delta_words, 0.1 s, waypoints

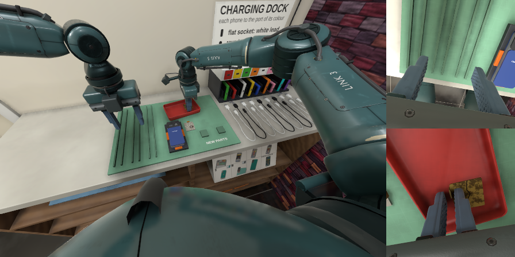R -21 369 472, 0 100 1, -27 -1 96, 12. L -193 276 277, 1 100 0, 96 -1 26, 59. Base. Head -15 47. Camera 395, 0 74 68, 100 0 0

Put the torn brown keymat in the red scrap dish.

R up 12 near 2 ccw 1 L right 1 tipaway 0 B500500500 E503499
